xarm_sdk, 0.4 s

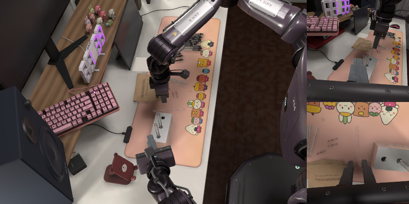R 547 -134 850, 2 1 -100, -20 98 1, 19. L 537 93 934, 41 -85 -34, -90 -43 0, 0. Base. Camera 309 517 1837, 23 -52 -82, -97 -22 -13
right.set_servo_cartesian([546.8, -134.4, 849.9, 179.7, 1.4, -168.3])
right.set_gripper_position(146)
left.set_servo_cartesian([536.9, 92.8, 934.2, 179.9, -70.0, -64.3])
left.set_gripper_position(0)
base.move(0.0, 0.0, 0.0)

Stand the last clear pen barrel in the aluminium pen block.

right.set_servo_cartesian([547.4, -136.3, 834.5, 180.1, 0.2, -165.4])
left.set_servo_cartesian([536.5, 92.6, 934.5, 180.0, -70.0, -64.4])
base.move(-0.1, 0.3, 0.0)
